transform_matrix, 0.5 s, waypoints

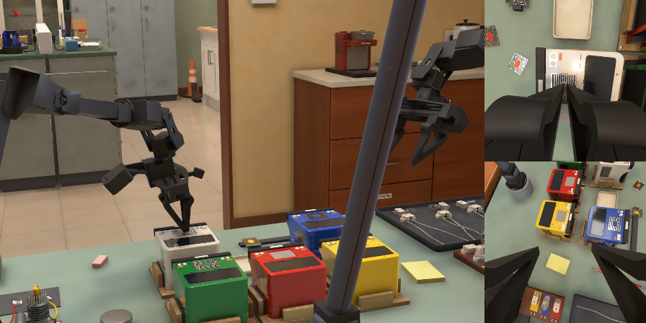R 269 -279 212, -17 52 -84, 98 21 -7, 66. L 393 94 97, 0 -20 -98, -100 7 -1, 3. Camera -676 387 494, 91 -35 -25, -36 -93 -2
right matrix: -0.138 0.976 -0.171 0.269 0.827 0.209 0.522 -0.279 0.545 -0.070 -0.836 0.212; gripper: 0.066
left matrix: -0.070 -0.998 0.000 0.393 -0.977 0.069 -0.200 0.094 0.199 -0.014 -0.980 0.097; gripper: 0.003

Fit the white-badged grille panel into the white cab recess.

right matrix: -0.138 0.976 -0.170 0.269 0.827 0.208 0.521 -0.279 0.544 -0.069 -0.836 0.211
left matrix: -0.063 -0.998 0.004 0.390 -0.978 0.060 -0.201 0.100 0.201 -0.017 -0.980 0.096
